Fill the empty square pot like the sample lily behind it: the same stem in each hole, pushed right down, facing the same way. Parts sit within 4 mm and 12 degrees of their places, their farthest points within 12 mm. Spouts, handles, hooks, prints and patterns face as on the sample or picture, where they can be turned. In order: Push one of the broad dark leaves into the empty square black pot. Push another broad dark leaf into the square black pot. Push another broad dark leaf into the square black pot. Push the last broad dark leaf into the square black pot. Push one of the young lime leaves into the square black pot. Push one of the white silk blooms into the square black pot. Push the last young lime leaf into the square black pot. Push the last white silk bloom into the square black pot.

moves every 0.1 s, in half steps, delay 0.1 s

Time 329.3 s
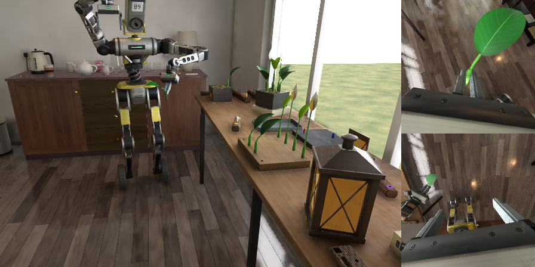C521 R370505679500600500405500468110e319472725 L444596692478579442406500535011e504545776

L491404481471454506500
L493410483472456504500
L494428487478464503500
L497448490484474502500
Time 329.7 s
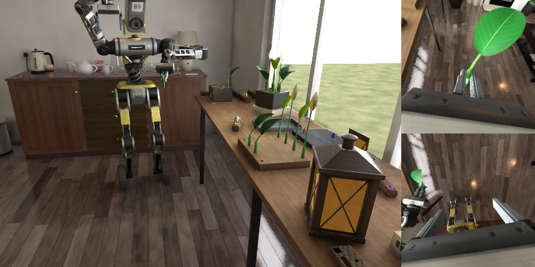C521 R370505679500600500405500467110e319472725 L442577688497564423400500504011e503543773

L497468494490484499500
L500482498494492499500
L500494500498496500500
hold
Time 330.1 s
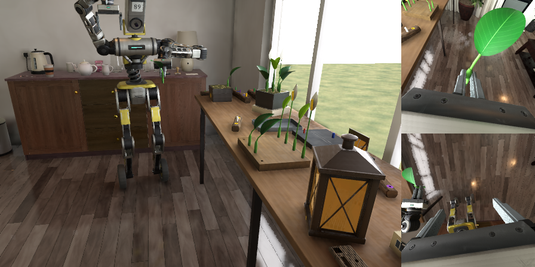C521 R370505679500600500405500467110e319472725 L441570687506559419400500493011e500543768

hold
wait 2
B502500500
B507500499
B514500497
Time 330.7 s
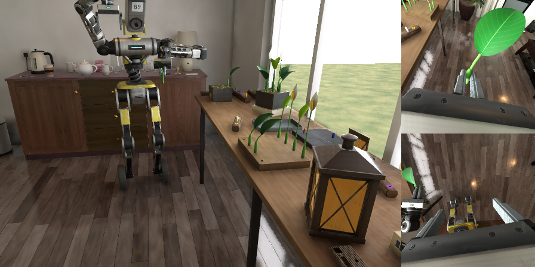C521 R370505679500600500405500467110e319472725 L441570687506559419400500493011e500543768

B522500496
B530500495
B537500494
B543500493
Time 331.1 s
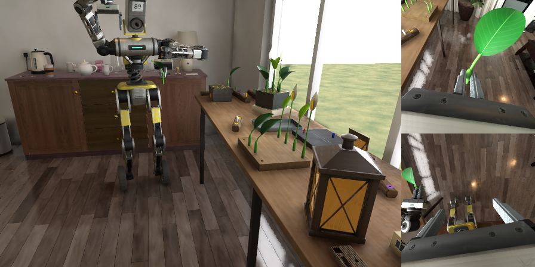C521 R372505671500600500405500469110e321472717 L443570678505559419400500494011e503543758

B549499491
L500500498 B554499490
B559499490
B563500489
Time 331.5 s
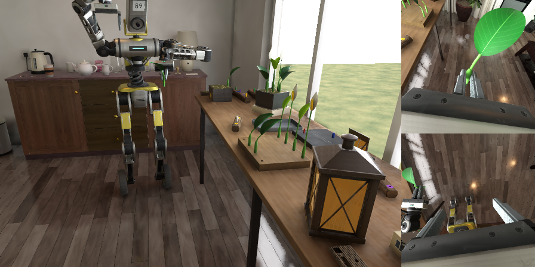C521 R375505652500600500404500471110e326472699 L447570657503559419400500496011e508543736

B567500489
B570499488
B571499488
B572499487
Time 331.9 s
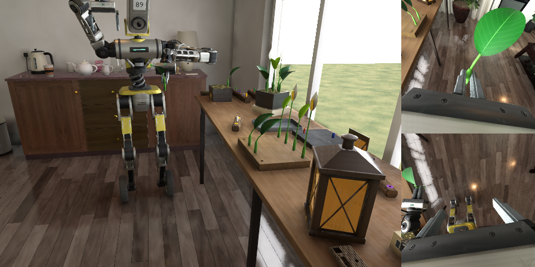C521 R380505625500600500403500474110e332472674 L451570628500559419400500500011e515543704

B572499487
B572499488
B570499488
B568499488
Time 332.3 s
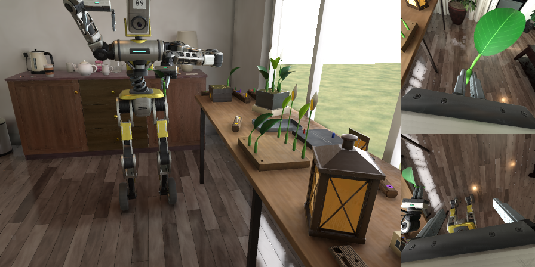C521 R383505595500600500402500478110e337472646 L454570595497559419400500503011e522543669

B565500488
B562500489
B557500490
B552499491
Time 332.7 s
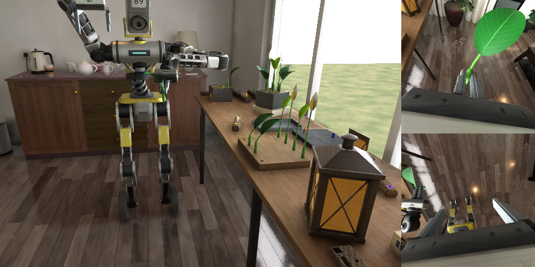C521 R385505568500600500402500481110e341472621 L456570566494559420400500507011e526543637

B546499492
B540500493
B534500495
B527500496
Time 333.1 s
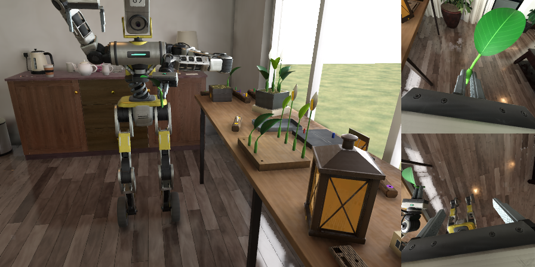C521 R386505548500600500401500484110e343472603 L457571544492559420400500509011e529543614

B519500497
B511500498
B505500500
B502500505
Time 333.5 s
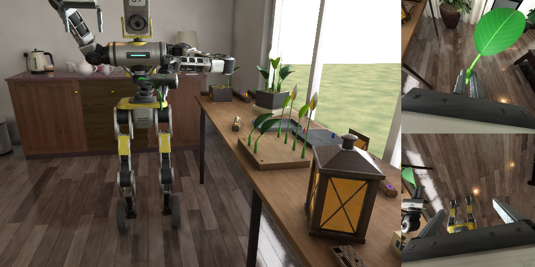C521 R386505540500600500401500485110e344472594 L458571535491559420401500510011e530543605

B503500514
B506500524
B508500534
L502502500 B511500542
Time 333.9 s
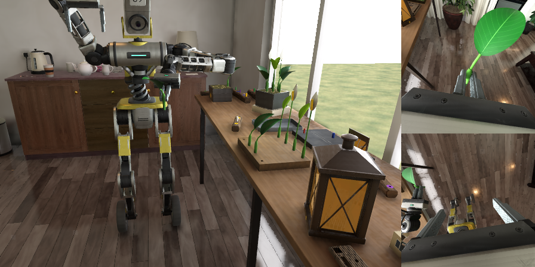C521 R391505538500600500402500481110e347472590 L462570536495559419400500507011e532543608

R502500500 L502500502 B513501551
B515501558
R504500499 B516501565
L502500500 B517501570
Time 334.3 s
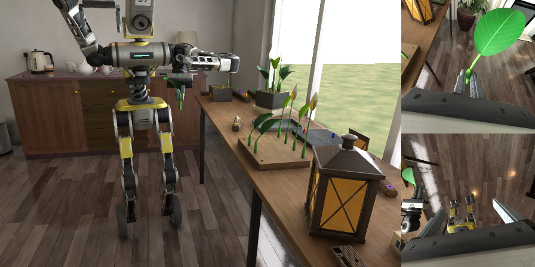C521 R409505530500600500406500467110e358472576 L481570539506559420400500492011e539543620

B518501575
B519501578
R502500500 B519502580
B520502581
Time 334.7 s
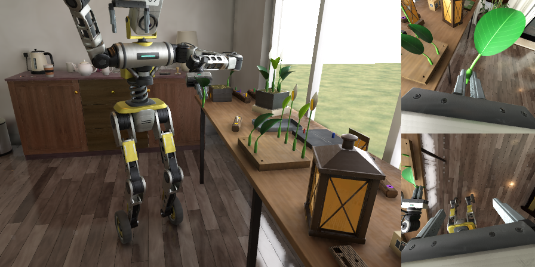C521 R439505525500600500415500447110e379472558 L506570549524559423405500470011e545543641

B520502582
B519501581
B518501578
B518501574
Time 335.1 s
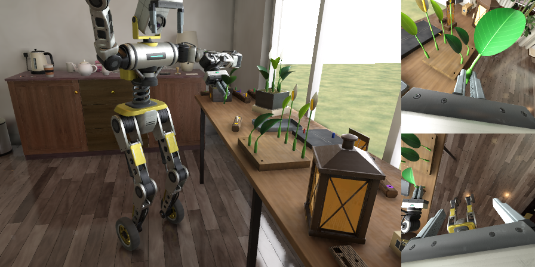C521 R472505526500600500431500428110e406472544 L531571566542559431415500448011e546543665

B517501569
L500500500 B516501564
R498500500 B514501558
B512501550
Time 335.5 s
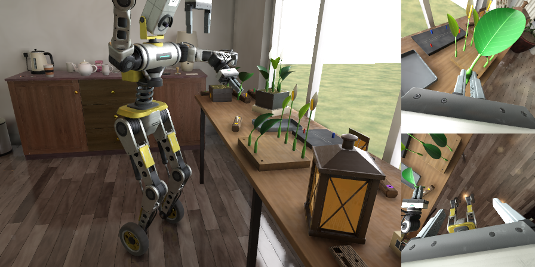C521 R499505534500600500448500415110e431472537 L549571585555559441428500431011e543543686

B510500541
R498500498 B508500533
L500500498 B506500524
L500500498 B503500514
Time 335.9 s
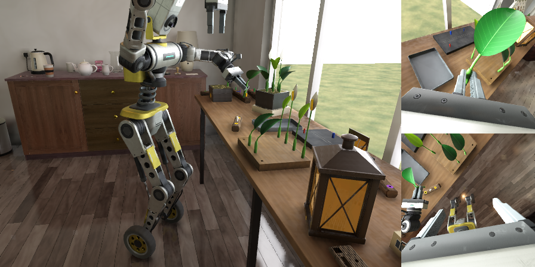C521 R515505542500600500459500409110e447472536 L558570599563559449437500422011e538543698

R498500498 L497500496
hold
hold
L502500502
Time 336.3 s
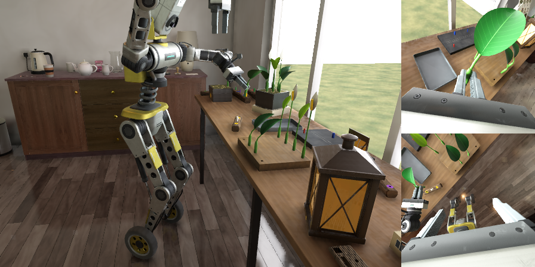C521 R517505543500600500461500408110e449472536 L559570601564559451439500421011e538543699

hold
hold
hold
L509502509500504500500
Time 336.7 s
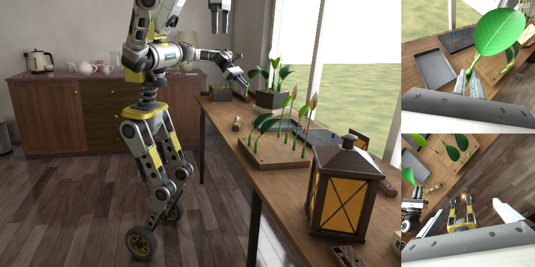C521 R517505543500600500461500408110e449472536 L559570601564559451439500421011e538543699

L519504521500510502500
L531508546500518502500
L538512569498524502500
L534512594496526503500
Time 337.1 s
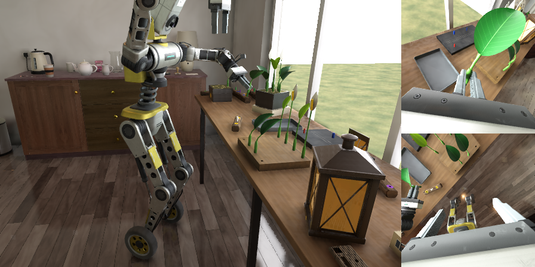C521 R517505543500600500461500408110e449472536 L564572608558560445432499427011e534542708

L520508610496524501500
L503506619498520498500
L493506620498516498500
L485508619498512498500
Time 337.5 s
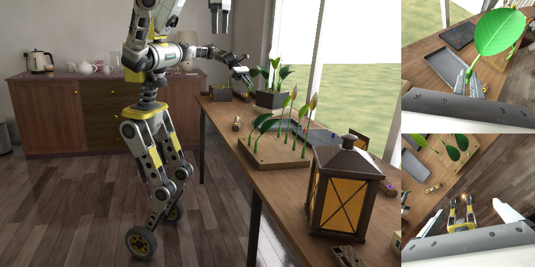C521 R517505543500600500461500408110e449472536 L567574632548559435421498439011e515538732

L481506620498508498500
L477506621498506498500e387478545
L477506621497504496500e388486533
L477504621495502497500e392498522
